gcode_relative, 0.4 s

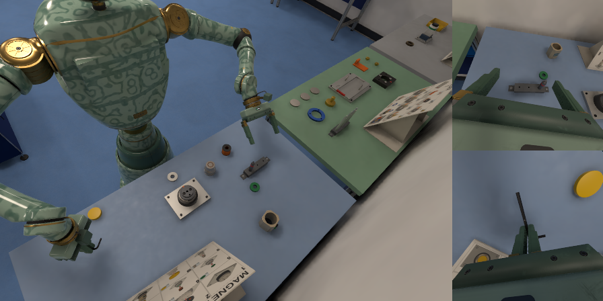R 515 -370 64, 16 5 -99, -75 66 -9, 5. L 553 321 160, 82 -12 -57, -15 -99 0, 110. Base. Camera 846 -204 855, -38 42 -82, 63 77 10

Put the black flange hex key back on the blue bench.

T1 G91 G1 X-1.7 Y-21.5 Z-27.3 A-1.8 B7.0 C2.5 S0.0
